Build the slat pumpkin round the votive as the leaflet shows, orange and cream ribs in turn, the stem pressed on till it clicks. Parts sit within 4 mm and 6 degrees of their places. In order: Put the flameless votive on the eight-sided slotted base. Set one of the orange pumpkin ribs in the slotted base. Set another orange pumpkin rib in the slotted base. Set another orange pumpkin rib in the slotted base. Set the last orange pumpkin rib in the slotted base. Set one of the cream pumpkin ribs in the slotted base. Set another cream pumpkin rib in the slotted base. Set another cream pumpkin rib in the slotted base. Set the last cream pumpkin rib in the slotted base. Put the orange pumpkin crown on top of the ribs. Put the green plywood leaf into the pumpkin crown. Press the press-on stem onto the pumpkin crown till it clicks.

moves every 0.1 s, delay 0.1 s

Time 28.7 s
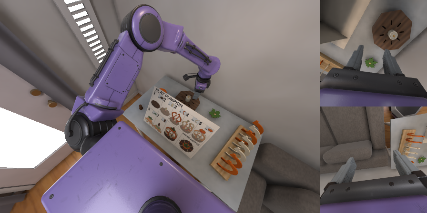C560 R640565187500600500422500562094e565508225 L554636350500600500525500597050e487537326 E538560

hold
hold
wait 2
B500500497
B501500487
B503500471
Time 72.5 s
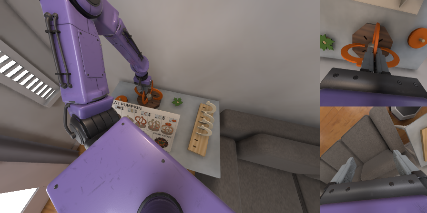C560 R638565183500600500423500564094e565507223 L471647361500600499403500525009e453519324 E540560

hold
hold
hold
L500502500
L501505501
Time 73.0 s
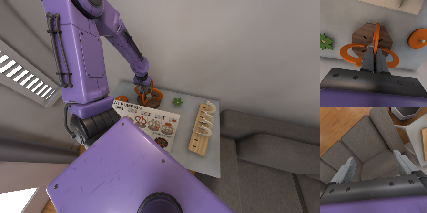C560 R638565183500600500423500564094e565507223 L471647361500600500403500525009e454519324 E540560

L501506500
L501506500
L500506500
L500506500
L500506500
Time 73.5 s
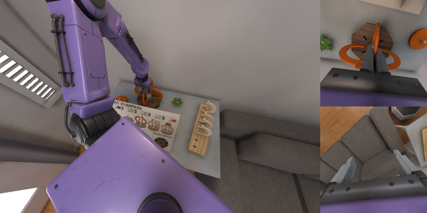C560 R638565183500600500423500564094e565507223 L472649361500600500403500525009e455520325 E540560

L500506500
L500507500
L500506500
L500506500
L500506500
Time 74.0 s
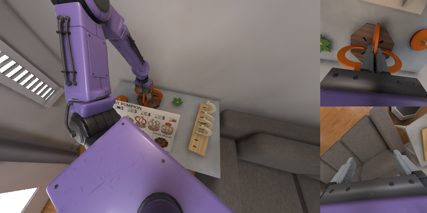C560 R638565183500600500423500564094e565507223 L472652361500600500403500525009e456522327 E540560

L500506500
L500506500
L500506500
L500506500
hold
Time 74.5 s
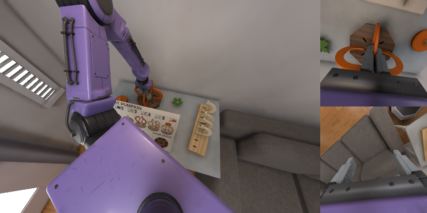C560 R638565183500600500423500564094e565507223 L472655361500600500403500525009e456524329 E540560

hold
hold
hold
L500500501
hold
hold
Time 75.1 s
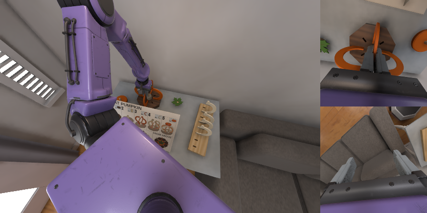C560 R638565183500600500423500564094e565507223 L472656361500600500403500525009e457524330 E540560

hold
L500501500501500500513
hold
hold
hold
